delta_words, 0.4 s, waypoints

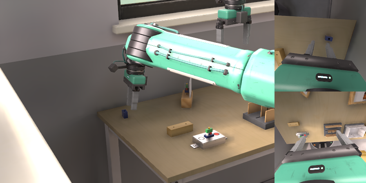R 316 321 1310, 0 100 0, 85 0 53, 110. L -46 537 1329, -14 99 -6, -33 1 94, 40. Camera 597, -2 34 94, 100 5 0

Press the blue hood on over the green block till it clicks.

R right 0 L left 28 down 3 away 26 cw 1 tipleft 1 open 3
